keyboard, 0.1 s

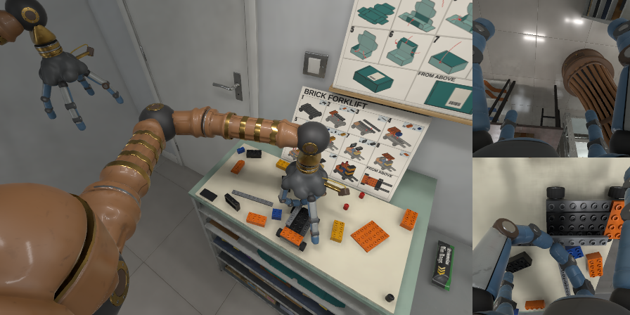R 151 680 435, 0 100 -1, -99 0 -14, 2, tips 0 -11 163, 127 0 172, 0 11 163, -121 0 174. L -550 413 689, 0 100 0, 96 0 29, 195, tips 0 110 179, 110 0 179, 0 -110 179, -110 0 179. Base. Camera 748, -6 71 70, 100 9 0

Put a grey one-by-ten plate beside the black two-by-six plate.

R> f2 x2
